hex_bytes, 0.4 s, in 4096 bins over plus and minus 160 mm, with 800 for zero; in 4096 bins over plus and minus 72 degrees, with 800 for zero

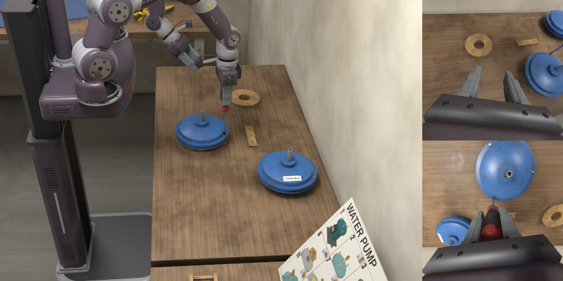R 65 882 1372, -1 100 -1, -22 1 97, 33. L -35 911 1655, 70 69 -18, -26 0 -97, 48. Base. Camera 1080, 1 61 79, 100 -2 0

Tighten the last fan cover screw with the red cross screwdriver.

7DE82C8028077FAD8DBFC8008008008008008007DF800800800
